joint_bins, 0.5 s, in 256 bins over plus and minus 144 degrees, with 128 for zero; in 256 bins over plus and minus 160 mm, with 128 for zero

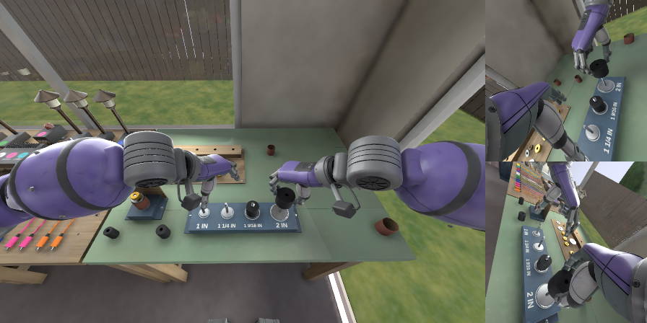R joints 84 66 -77 136 59 -55 23, 378 -119 138, 0 0 -100, 64 77 0, 43, tips 15 17 124, 24 75 125, 6 76 125, -10 43 56. L joints 79 50 -68 137 48 -74 43, 387 60 153, 0 0 -100, -77 64 0, 96, tips 16 12 123, 24 -106 124, 7 -106 125, -10 -40 66. Torso joints 463. Base. Head 0 48. Camera 151 0 528, 67 0 -74, 0 -100 0

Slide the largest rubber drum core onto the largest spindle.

127 128 128 128 127 128 128 76 128 128 128 128 128 128 128 128 128 128 128 128 128 129 128 128 128 129 127 255 128 128 128 128 128 128 128 128 128 128 128 128 128 128 128 128 128 128
